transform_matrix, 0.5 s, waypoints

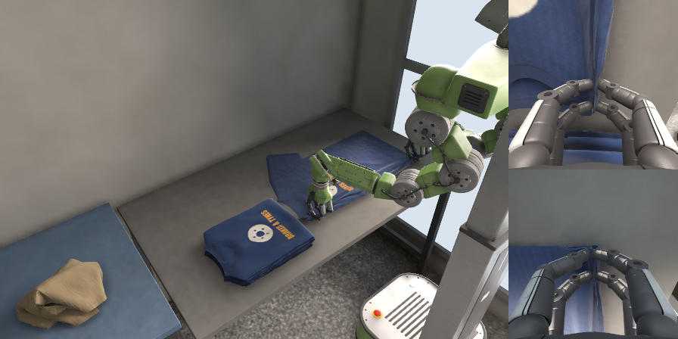R 381 -298 30, 1 0 -100, -100 0 -1, 0, tips 18 -10 144, 18 7 143, -18 9 144, -18 -8 143. L 381 309 29, 0 0 -100, -100 0 0, 2, tips 19 11 144, 18 -8 143, -18 -8 143, -18 9 143. Base. Camera -410 1105 1106, 67 -43 -60, -58 -81 -6
right matrix: 0.000 -1.000 0.005 0.381 -1.000 0.000 0.003 -0.298 -0.003 -0.005 -1.000 0.030; gripper: 0.000; thumb: 0.018 -0.010 0.144; index: 0.018 0.007 0.143; middle: -0.018 0.009 0.144; ring: -0.018 -0.008 0.143
left matrix: 0.005 -1.000 0.000 0.381 -1.000 -0.005 0.002 0.309 -0.002 0.000 -1.000 0.029; gripper: 0.002; thumb: 0.019 0.011 0.144; index: 0.018 -0.008 0.143; middle: -0.018 -0.008 0.143; ring: -0.018 0.009 0.143
base: 0.000 0.000 0.000

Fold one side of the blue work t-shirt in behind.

right matrix: -0.002 -1.000 0.007 0.375 -1.000 0.002 0.002 -0.298 -0.002 -0.007 -1.000 0.026; thumb: 0.018 0.012 0.132; index: 0.018 -0.022 0.125; middle: -0.018 -0.022 0.124; ring: -0.018 0.022 0.125
left matrix: 0.004 -1.000 0.000 0.374 -1.000 -0.004 0.003 0.310 -0.003 0.000 -1.000 0.025; gripper: 0.000; thumb: 0.019 -0.011 0.133; index: 0.018 0.022 0.125; middle: -0.018 0.022 0.124; ring: -0.018 -0.022 0.124
base: 0.000 -0.001 0.000
